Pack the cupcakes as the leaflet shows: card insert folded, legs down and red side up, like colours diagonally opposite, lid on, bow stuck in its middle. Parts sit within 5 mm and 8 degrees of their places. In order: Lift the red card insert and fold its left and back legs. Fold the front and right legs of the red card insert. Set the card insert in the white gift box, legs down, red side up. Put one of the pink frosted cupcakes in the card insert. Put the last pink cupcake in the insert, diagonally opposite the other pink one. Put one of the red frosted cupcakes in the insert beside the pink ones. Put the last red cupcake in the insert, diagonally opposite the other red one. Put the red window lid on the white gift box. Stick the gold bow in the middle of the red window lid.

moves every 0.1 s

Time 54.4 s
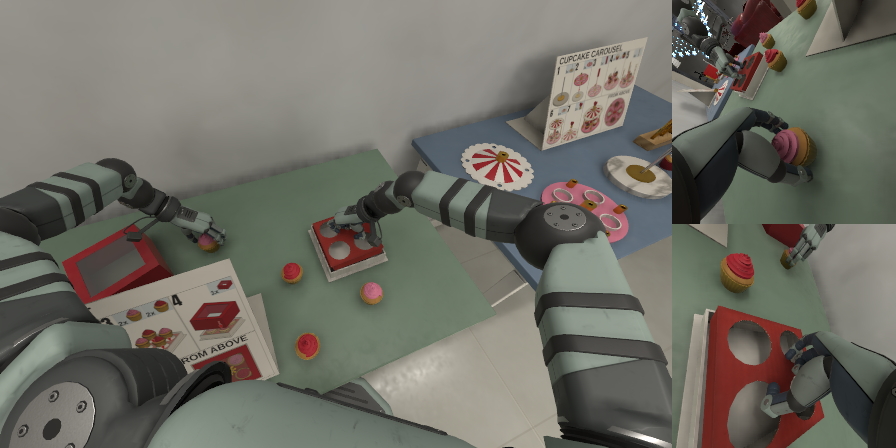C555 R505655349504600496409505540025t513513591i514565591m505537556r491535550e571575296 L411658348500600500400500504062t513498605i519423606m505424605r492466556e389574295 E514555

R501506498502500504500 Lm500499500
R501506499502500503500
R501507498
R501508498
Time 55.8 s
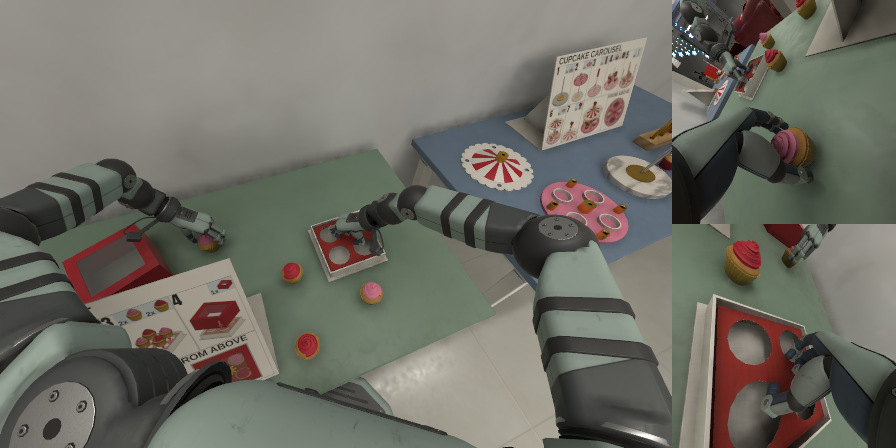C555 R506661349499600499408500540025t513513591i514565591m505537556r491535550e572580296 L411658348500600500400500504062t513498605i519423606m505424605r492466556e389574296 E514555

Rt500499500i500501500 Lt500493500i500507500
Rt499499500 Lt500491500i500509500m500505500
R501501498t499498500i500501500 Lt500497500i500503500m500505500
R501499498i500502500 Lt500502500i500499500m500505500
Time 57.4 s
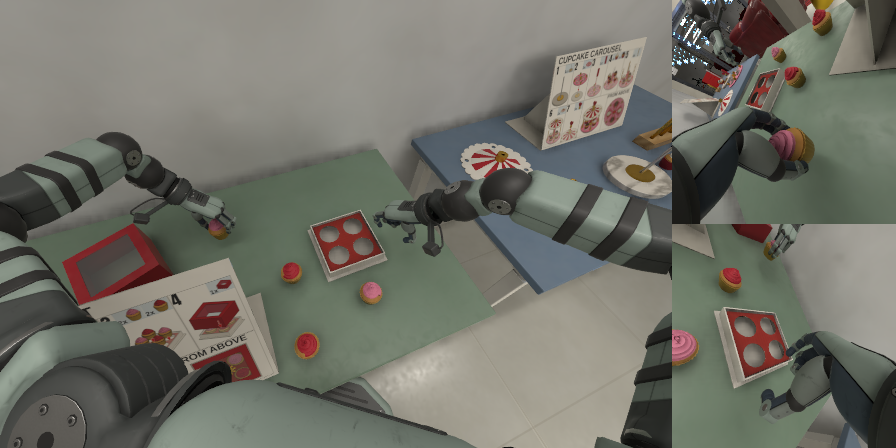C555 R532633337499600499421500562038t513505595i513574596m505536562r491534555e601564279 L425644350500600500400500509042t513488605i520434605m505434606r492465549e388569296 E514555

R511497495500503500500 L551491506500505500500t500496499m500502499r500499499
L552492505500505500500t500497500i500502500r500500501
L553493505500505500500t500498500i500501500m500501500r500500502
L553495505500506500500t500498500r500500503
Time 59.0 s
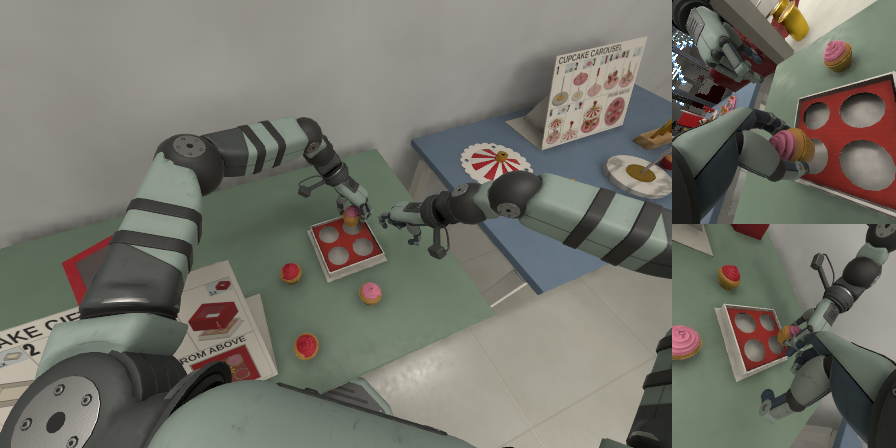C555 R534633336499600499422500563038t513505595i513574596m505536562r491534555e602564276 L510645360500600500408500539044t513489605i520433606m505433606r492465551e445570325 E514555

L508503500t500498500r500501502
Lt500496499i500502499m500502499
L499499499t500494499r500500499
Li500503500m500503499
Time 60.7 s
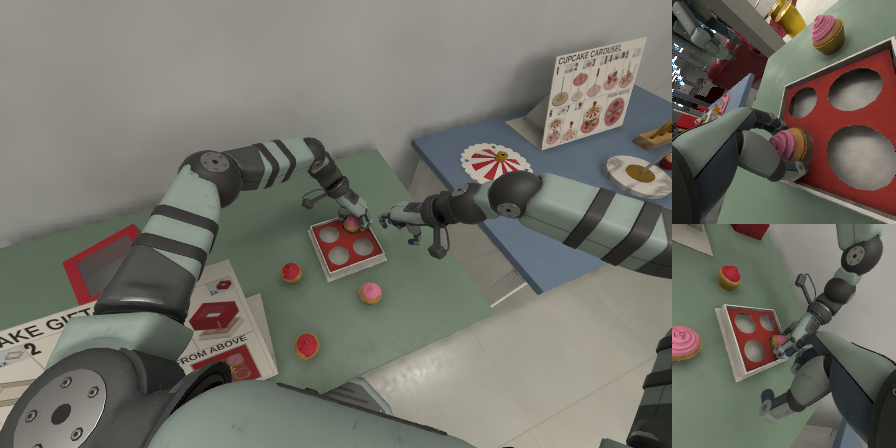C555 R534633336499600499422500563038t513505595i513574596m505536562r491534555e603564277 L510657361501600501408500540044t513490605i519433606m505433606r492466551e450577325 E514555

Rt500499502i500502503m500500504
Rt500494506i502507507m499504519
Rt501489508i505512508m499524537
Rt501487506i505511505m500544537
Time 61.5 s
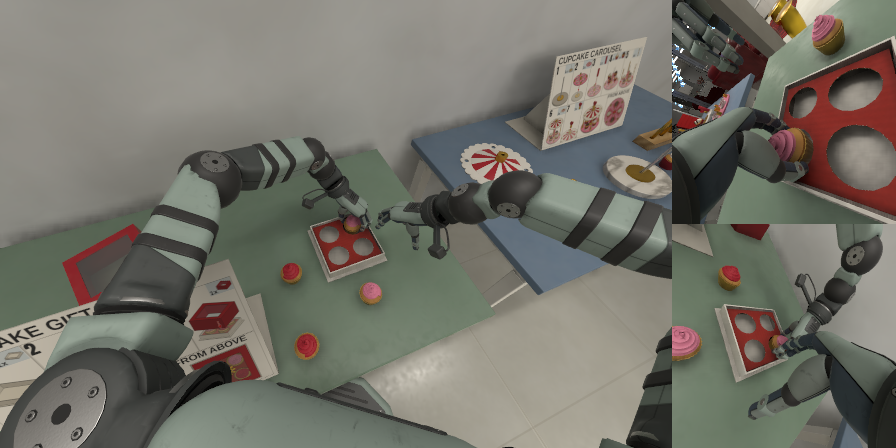C555 R534633336499600499422500563081t513490603i519588604m505587605r491534555e603564277 L510657361501600500408501540043t513489604i519433606m505433605r492466551e449577325 E514555

Rt500503501i500498501m500499500 L499501498t500496500
R497500494500498500500t500503501m500498500 L499500498t500498500i500501500m500501500
R493501486500494500500 Lt500501500i500499500m500499500
R486502473500489500500
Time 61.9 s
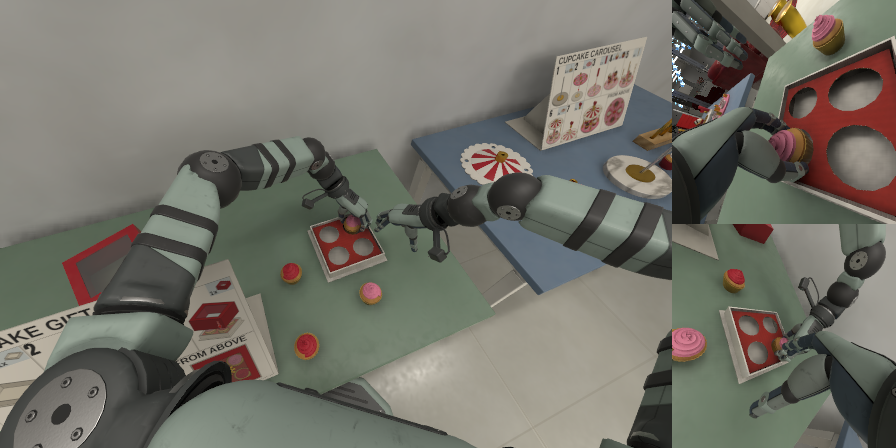C555 R533634333499600499420500560081t513492604i519587605m505587605r491534555e603564276 L510657361501600500408501540044t512490604i520433606m505433605r492466551e449577325 E514555

R479504462500485500500 Lt500501500
R476508456500483500500e501505500 L500499498t500501500i500498500m500498500
R477512456500482500500e498509503 L500498498t500502500i500497500m500497500
R482513465500485500500e498510504 L500495498t500506500i500492500m500492500r500500501
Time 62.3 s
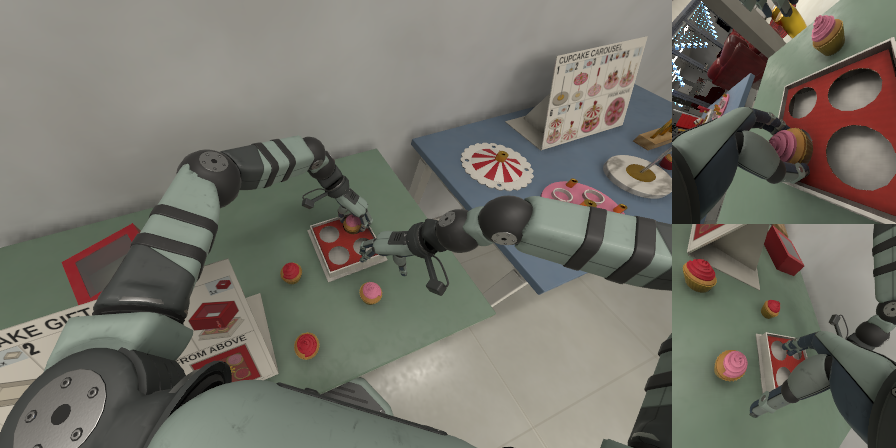C555 R523637316500600499408500539081t513492604i519586605m505587605r491534555e603565276 L510657361501600500408501540048t512492604i520431606m505431605r492466551e449577325 E514555

R488512477500490500500 L499491499t500509500i500490500m500490500r500500503
R493508487500494500500 L499486499t500510500i500490500m500490500r500501503
L499482498t500510500i500490500m500490500r500501503
R499500498 L495475494t500509500i500491500m500491500
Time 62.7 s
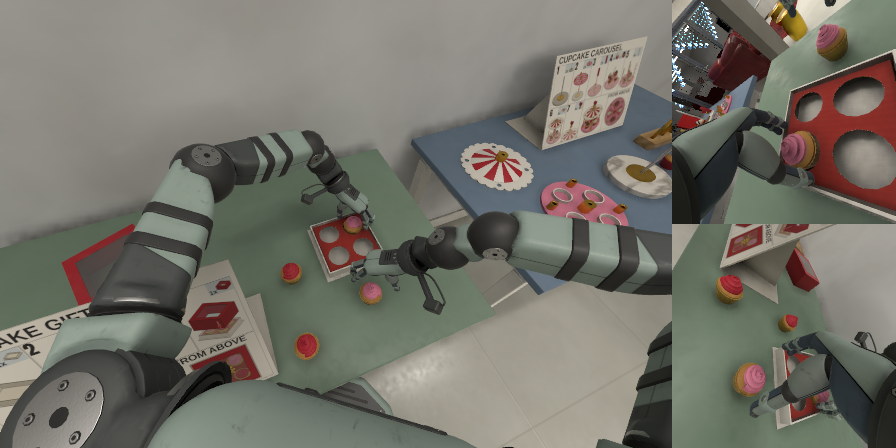C555 R520640310500600500404500529081t513492604i519586605m505587605r491534555e603567277 L510652361501600500408500540071t512503604i520419606m505419606r492466554e448574325 E514555

L489468489500501501500e483483499
L479468480500502501500
L469475470500503500500
L462483464500504500500r500500501
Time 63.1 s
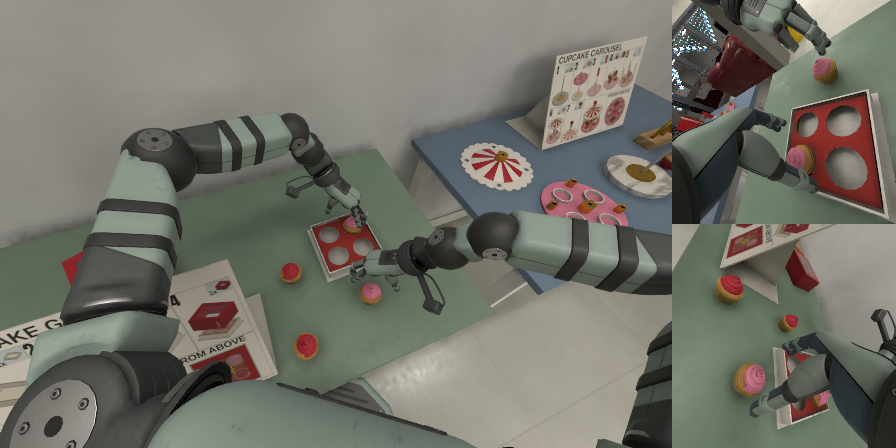C555 R520640310499600499404500529081t513492604i519586605m505587605r491534555e602567277 L501639353500600501409500542081t512508604i520415606m505413605r492467555e433566323 E514555

L459490461500504500500
L459496460499504500500
L459499460499505500500e456503480
L460503461500505500500
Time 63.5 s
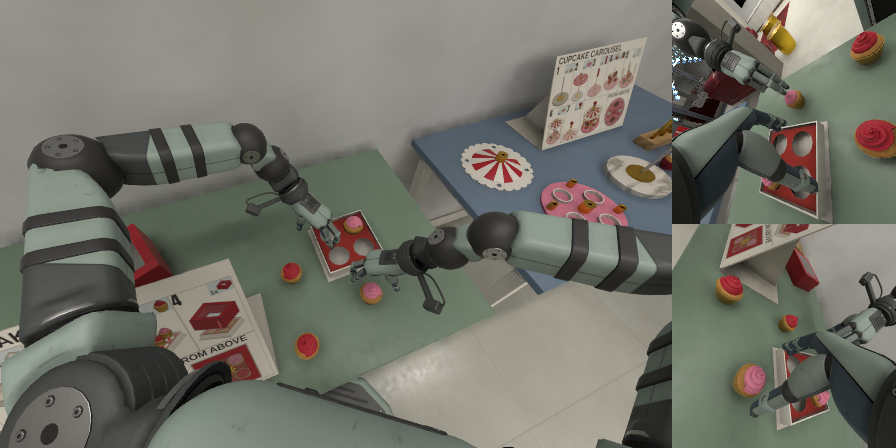C555 R520640310500600499404500529081t513492604i519586605m505587605r491534555e603567277 L484637337501600501412500548081t512508604i520415606m505413605r492467556e412564315 E514555

L462507463500504500500
L470508470499503500500
L480507480499502501500
L490505489500502501500
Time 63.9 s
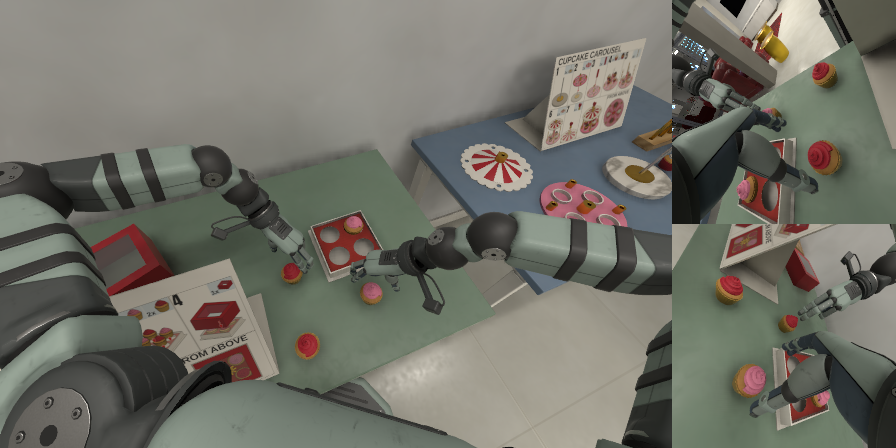C555 R520641310500600499404500529081t513492604i519586605m505587605r491534555e603567278 L471641324501600500415500552081t512508604i520415606m505413605r492467556e399567307 E514555

hold
L501500499500500500500
L501499499
Lt500498501
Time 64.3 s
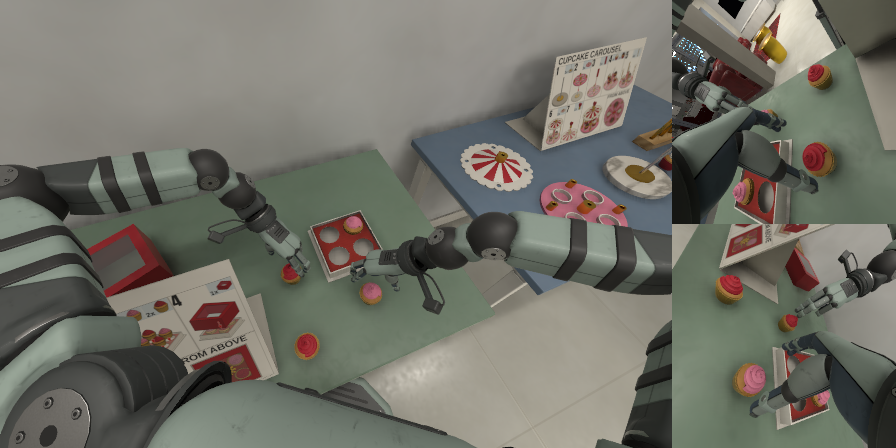C555 R520641310500600499404500529081t513492604i519586605m505587605r491534555e603567277 L470641323500600500415500553081t512508604i520415606m505413605r492467556e398567306 E514555

R500504499t500504500i501497500m500496500 L500503499t500493501i500502500m500504500
R501511499501500500500t500505500i501493500m500493500 L499510501i500505500m500507500
R501522500t500505500i500496500m500495500 L499521503t500497500i500507499m500504500
R501531501501500499500t500505500i500496500m500495500 L500530503499500500500t500496500m500505500
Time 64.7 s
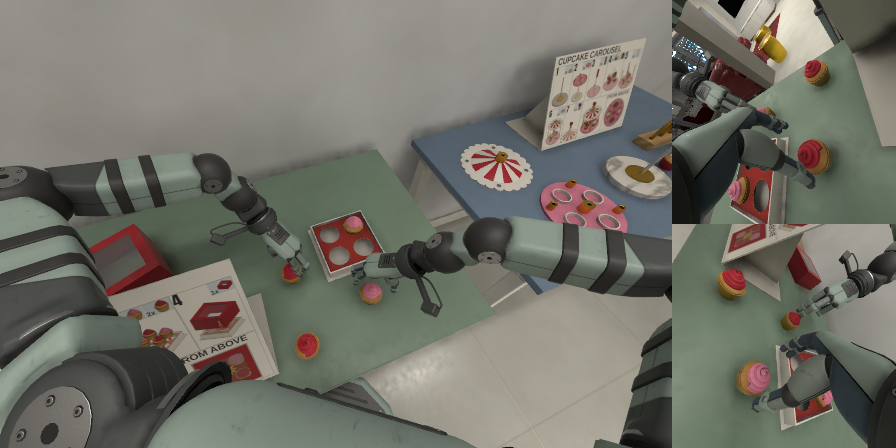C555 R520646310500600500404500529071t513497604i520580606m505581605r491534555e603570278 L470646324500600501415500553070t512503605i519421607m505419605r492467556e400568307 E514555

R502532500t500502500i500499500m500499500e497523504 L500531502t500501501i501497499m500501500
R501528499t500506501i500497500m500497500r500500499 L500527501t500498501m500505500r500499499
R501519499t500502500i500499500r500500501 L500518499t500504499i500501500m500501500r500499500
R500510498t500502500i500501500m500499500 L500509498t500500499i500502499m500502500
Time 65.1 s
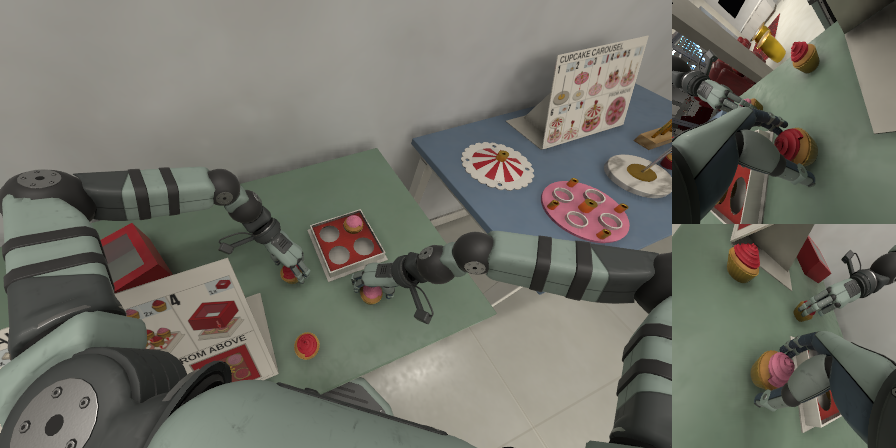C555 R520657310501600500404501529063t513502605i520578606m505578605r491534555e601577279 L469656325500600499415501553068t512502606i520420606m505422605r492466555e402572309 E514555

Rt500505500i500498500m500498500r500500499 L500503498
Rt500499500i500499500m500499500r501500500 Lt500498499i500501499r500501500
R501500499 Lt500497500
Rr500500501 Lt500499500i500502500m500502500
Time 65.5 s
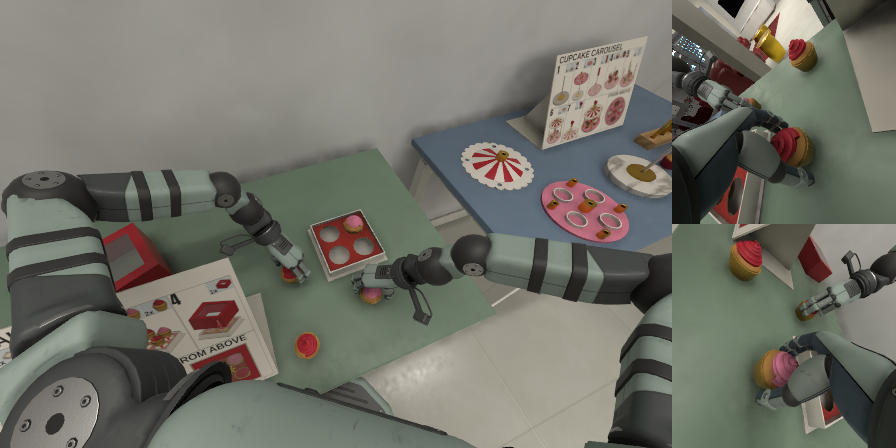C555 R520658310501600501404501529062t513503605i520577606m505577605r492534555e601578280 L469657325500600500415500553065t512500605i520423605m505423605r492466556e402573310 E514555

Li500500501m500500499
R500499499
Rt500501500i500499500m500498500 Lt500499500i500504500m500502500
R500500499t500504500i500495500m500494500 L500501499t500495500i500508500m500505501
R500501499t500508500i500492500 Lt500492500i500509500
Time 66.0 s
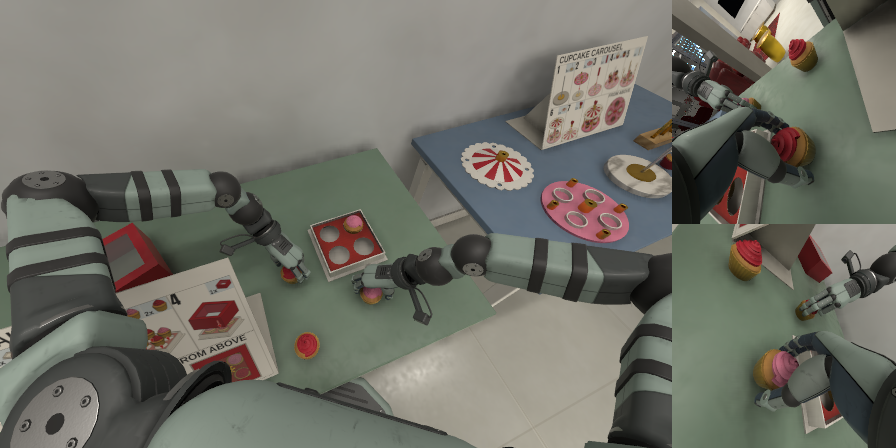C555 R520658310501600501404501529060t513503605i520576606m505575605r492534556e601578280 L469658325500600500415500553060t512499605i520427606m505425605r492467555e402573310 E514555

Rt500509500i500491500m500495500 Lt500490500i500504500m500505500
Rt500503500i500496500m500495500 Lt500497500i500504500m500505500
Rt500498500i500501500m500498500 Lt500501500i500500499m500501500
Rt500503500i500499500r500500499 Lt501497500i500503500m500501500r500500499
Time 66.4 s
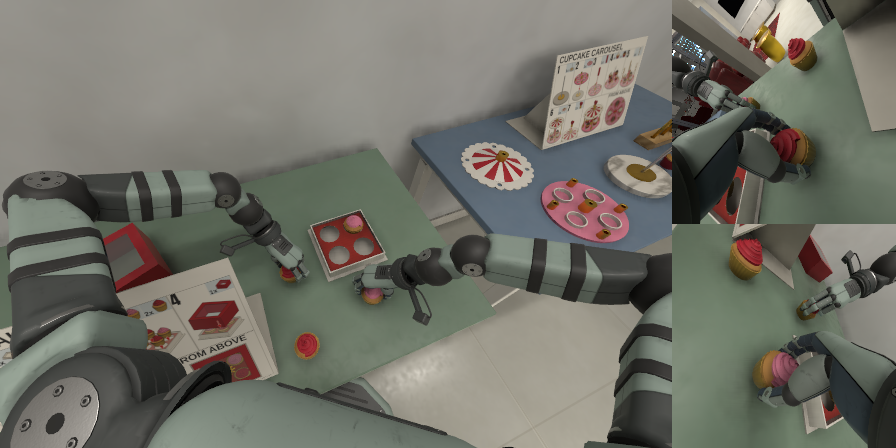C555 R520658310501600500404501529050t513507605i520570606m505570606r492534556e601578280 L469658325500600500415500553051t512494605i520431606m505430606r492467555e402573310 E514555

Rt500509499i500496499m500498499r500500498 Lt501491500i500504500m500503499r500500498
Rt501511499i500494500m500495499r500500497 Lt501489500i499505500m500504499r500500497
hold
R501498499t501511499i499492500m500492499r500500498 L501498499t500490499i499508499m500506499r500500498
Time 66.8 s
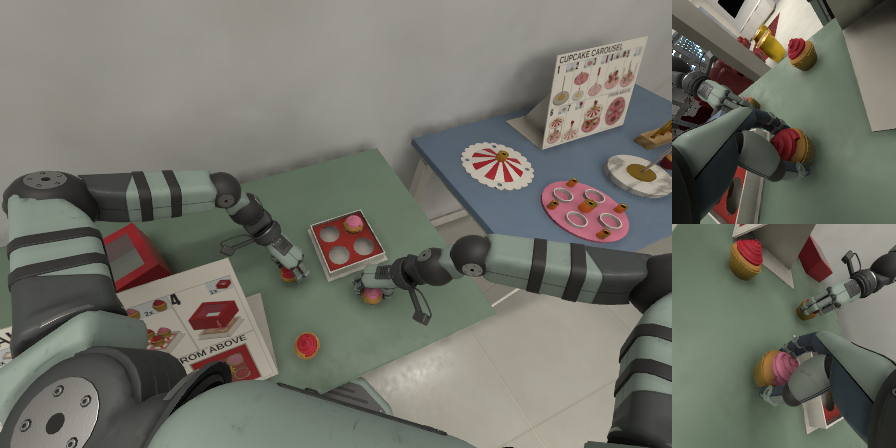C555 R520658310501600500404501529046t513510604i520569606m505569605r492534553e601578280 L469658325500600500415500553047t513491605i520431606m505431605r492467553e402573310 E514555

R501495499t500511499i499492499r500500498 L501495499r500500498
R500490500m500493499r500500498 L500488498t500490499i500508499m500506499r500500498
R498481502i499494499r500500498 L500475498r500500498
R495473508500501500500t501510499i500496499m500496499r500500498 L500463499
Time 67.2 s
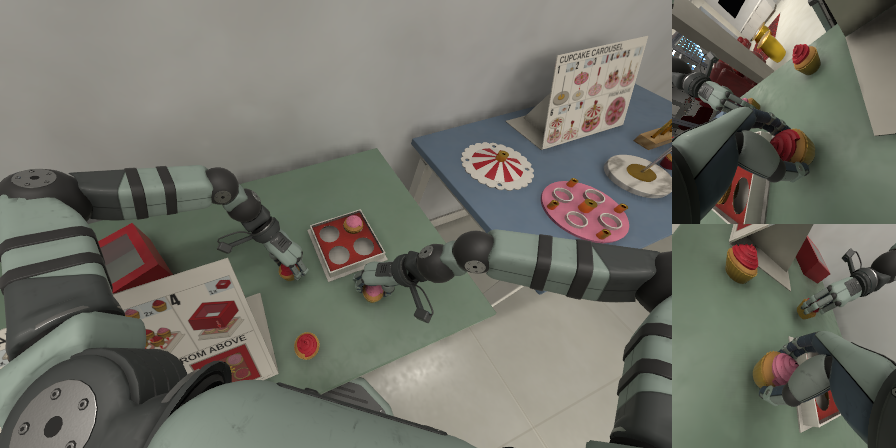C555 R520654311501600500404501529043t512511605i520566605m505566605r492534551e601575279 L469652325500600500415501553044t512490605i520434605m505433605r492467550e401570309 E514555

R489470519500502500500t501508500i500497500m500497500r500501498 L500455499r500499498
R483473529500504500500t500505500i500498500m500498500r500501498 L500454499
R476478537500505500500t500503500i500499500m500499500r500501499 L500464499500500501500t501493499i500504500m500502500r500499498
R471485539500505500500t500502500r500501501e468497522 L500477499t501495499i500503500
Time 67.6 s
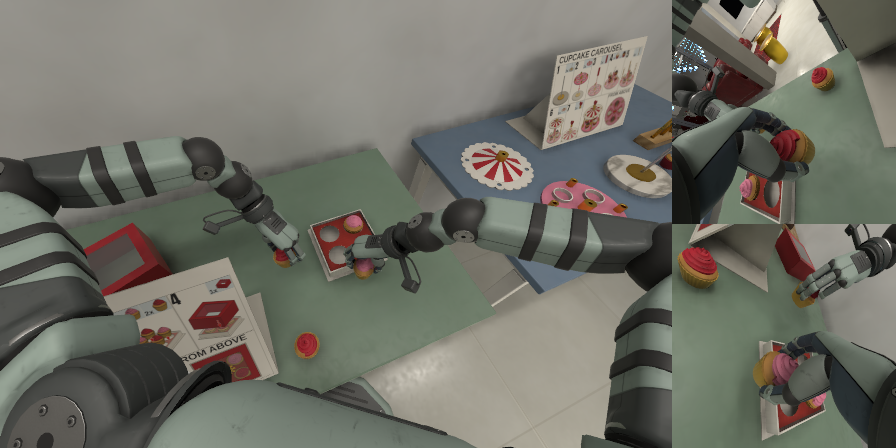C555 R513643323501600500406501534043t513511605i520567605m505567605r492535548e593568286 L469635325500600500415500553043t512490605i520435605m505434605r492466548e398563306 E514555

R470496535500504501500t500501500i500499500m500499500r500500502 L500490499t500496500i500502500m500501500r500499499e501500501
R473506527501504500500r500500503 Lt500498500i500501500m500501500r500499500
R481510518501503500500 Lt500499500m500499500r500500502
R489509509501502500500t500505499i500498500m500498499 Lt500499500r500500503
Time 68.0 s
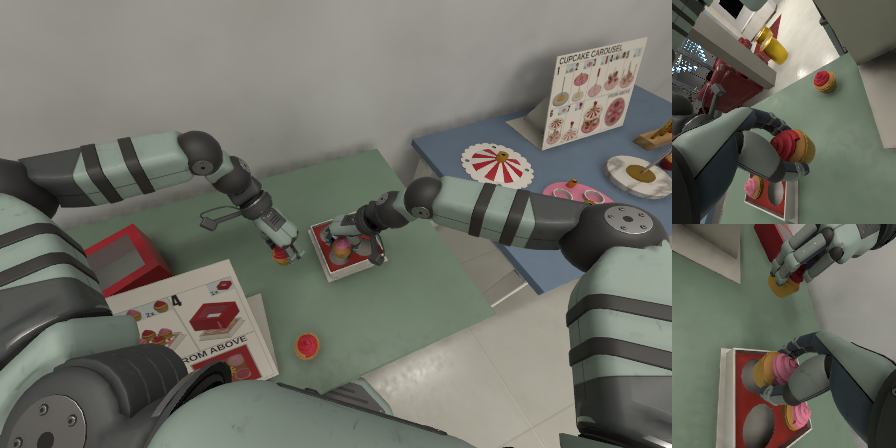C555 R502645336501600500408501539044t513510605i520567605m505567606r492535551e580571293 L469633325500600500415500553044t512490604i520434605m505433605r492465548e399563305 E514555

R496505502t500506499i500497500m500497499r500500499 L502498498t500498500m500501500r500501503
Lt500496500i499502500
Ri500496500m500496500r500500498 Lt501493500i499503500m500503500r500500499
R501499499t500505500i500497500m500497500r500500499 Li499504499m500503499
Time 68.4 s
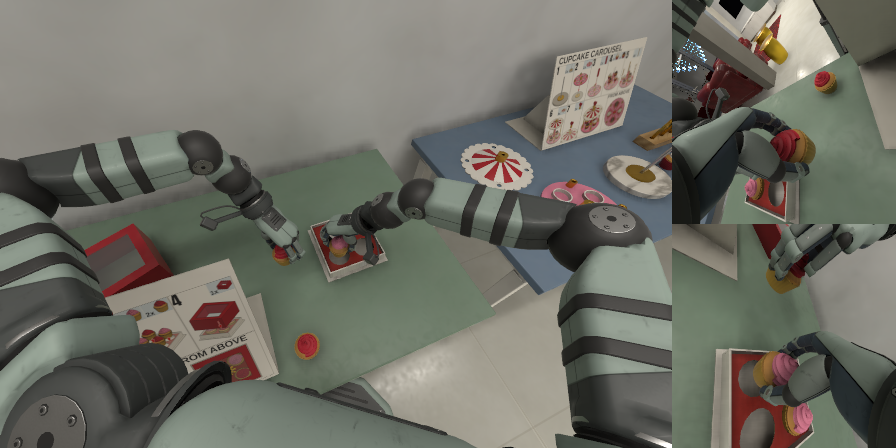C555 R500646337501600501408500540043t513511604i520566605m505567605r492535550e578572294 L469633325500600500415500553044t512490605i520434606m505433605r492465551e398563305 E514555

Rt500504500i500498500m500498500 Lt500492499i500506499m500505499r500499498
Rt500503500r500500501 Lt500494499m500504499
R501502498t501502500i499499500m500499500r500500502 Li500504500m500503500
R501507498500501501500 Lt500495500i500503500m500502500
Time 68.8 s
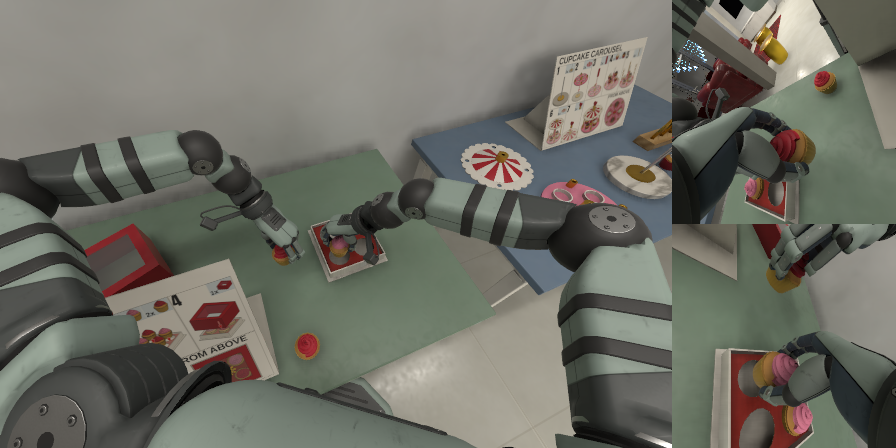C555 R501646337501600501408500540044t513510604i520566606m505566606r492535551e578572294 L469633325500600500415500553043t512490604i520435605m505434605r492465549e399563305 E514555

R501513498r500499502 Lt500496500i500502500m500501500r500500501
R501517498t500502500i500499500r500499502 Lt500497500r500501502
R501518498499500500500 Lt500498500m500501500r500501503
R501516498 Li500501500
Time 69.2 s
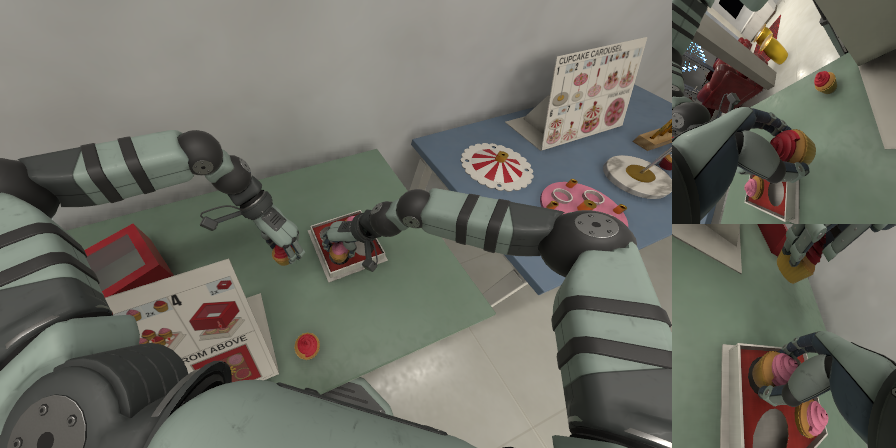C555 R501654336500600500409500541044t513510605i520567606m505567606r492534553e578576294 L469633325500600500415500553044t512491604i520435605m506434605r492465551e398563305 E514555

R500510498t500504500 Lr500500502
R501506499i500498500
Rm500498499r500500499 Lt500497500i499502500
Rt499504500 Lt501496500
